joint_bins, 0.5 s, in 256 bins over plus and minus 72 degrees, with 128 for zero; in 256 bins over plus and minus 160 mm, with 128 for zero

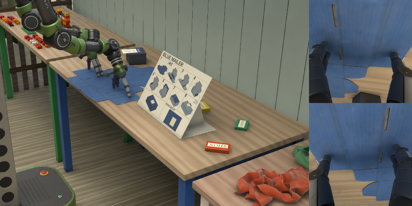R joints -16 12 63 -40 -82 -65, 536 -167 24, 12 2 -99, -3 100 2, 126, tips 0 -75 146, 12 74 147, -12 74 147. L joints -16 11 65 -39 -85 -63, 527 173 23, 12 -1 -99, -3 100 -2, 126, tips 0 75 145, 12 -74 147, -12 -74 147. Torso joints 785. Base. Camera -486 -2206 995, 47 78 -42, 86 -51 0

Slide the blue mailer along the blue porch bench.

126 120 137 128 126 129 255 128 128 128 128 128 128 128 128 128 126 120 136 128 127 129 255 128 128 128 128 128 128 128 128 128 128 128 128 128
